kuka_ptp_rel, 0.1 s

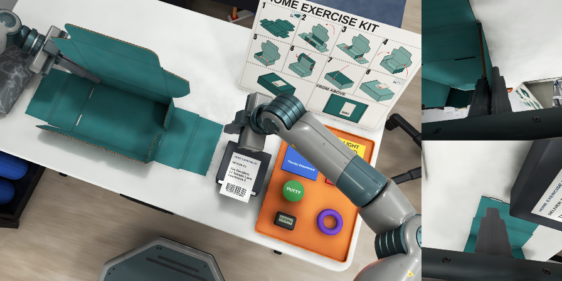R joints 70 32 -81 99 -98 68 -35, 611 -44 820, 3 40 -91, -99 -12 -9, 0. L joints 59 51 -75 53 137 -79 75, 647 371 777, 0 -82 -57, 100 0 0, 3. Torso joints 672. Base. Camera 317 -93 1767, 25 9 -96, 33 -94 0

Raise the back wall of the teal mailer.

R: PTP_REL {A1 -0.82, A2 -0.36, A3 -1.17, A4 -1.29, A5 -0.43, A6 -1.60, A7 -0.79}
L: GRIP(0.0)
